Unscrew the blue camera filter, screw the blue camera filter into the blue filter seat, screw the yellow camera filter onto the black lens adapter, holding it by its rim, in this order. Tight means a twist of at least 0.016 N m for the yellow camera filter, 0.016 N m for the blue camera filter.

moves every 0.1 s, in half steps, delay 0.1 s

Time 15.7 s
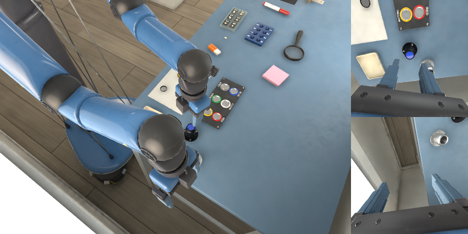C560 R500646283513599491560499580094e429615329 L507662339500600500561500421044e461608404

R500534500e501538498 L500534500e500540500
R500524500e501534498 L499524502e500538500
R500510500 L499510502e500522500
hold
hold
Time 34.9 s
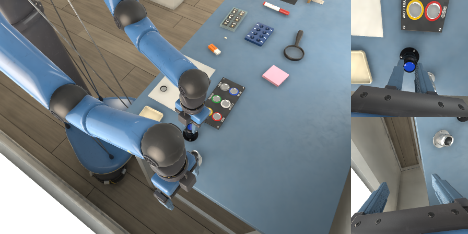C560 R500653283514599491560499580094e430624328 L508677339500600500583500444026e461618404

L500496500500390500497
L500496500500390500500
L500498500500390500500
L500498500500390500500
L500496500500390500500
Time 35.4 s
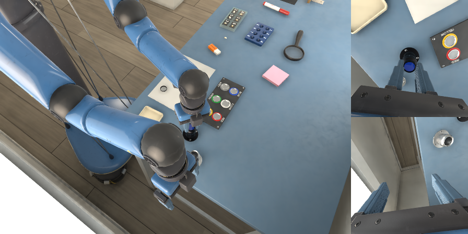C560 R500653283514599491560499580094e430624328 L508677339500600500590500544026e461618404

L500496500500390500500
L500498500500390500500
L500498500500390500500
L500498500498392499500
L500498500500392500500
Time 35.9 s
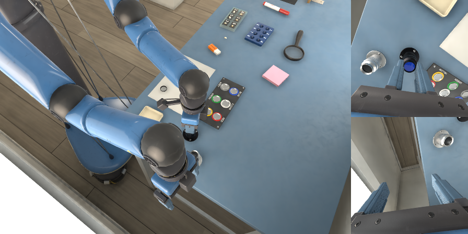C560 R500653283514599491560499580094e430624328 L508677339500600500507500600026e461618404

L500498500500390500500
L500498500500390500500
L500498500501390498500
L500498500501390498500
L500498500500390500500
